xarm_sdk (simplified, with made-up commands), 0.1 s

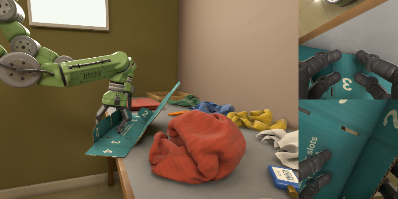R 481 -66 22, -17 0 -99, -99 0 17, 51, tips 19 -30 145, 18 37 147, -18 31 146, -18 -33 145. L 562 129 41, -18 -34 -93, 41 83 -38, 19, tips 18 18 146, 18 -17 146, -18 -18 147, -18 17 147. Base. Camera 428 -740 241, 30 94 -16, 95 -30 0
right.set_servo_cartesian([480.8, -65.8, 21.5, 170.3, -0.2, -90.0])
right.set_gripper_position(344)
right.move_thumb(19.2, -30.4, 145.5)
right.move_index(18.4, 36.7, 147.2)
right.move_middle(-18.4, 31.2, 146.3)
right.move_ring(-18.4, -33.5, 144.9)
left.set_servo_cartesian([562.0, 129.3, 41.2, -157.7, -0.6, 153.7])
left.set_gripper_position(126)
left.move_thumb(18.2, 17.6, 146.4)
left.move_index(18.4, -17.0, 146.4)
left.move_middle(-18.4, -18.4, 146.8)
left.move_ring(-18.4, 16.7, 146.5)
base.move(0.0, 0.0, 0.0)

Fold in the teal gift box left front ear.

right.set_servo_cartesian([473.3, -66.1, 6.3, 167.7, -0.1, -89.2])
right.set_gripper_position(334)
right.move_thumb(18.8, -34.6, 146.8)
right.move_index(18.4, 31.6, 146.7)
right.move_middle(-18.4, 30.9, 146.2)
right.move_ring(-18.4, -33.0, 146.6)
left.set_servo_cartesian([571.9, 129.6, 68.5, -158.9, -0.5, 153.7])
left.set_gripper_position(167)
left.move_thumb(18.2, 19.7, 146.3)
left.move_index(18.4, -20.7, 146.3)
left.move_middle(-18.4, -20.0, 146.8)
left.move_ring(-18.4, 19.8, 146.5)
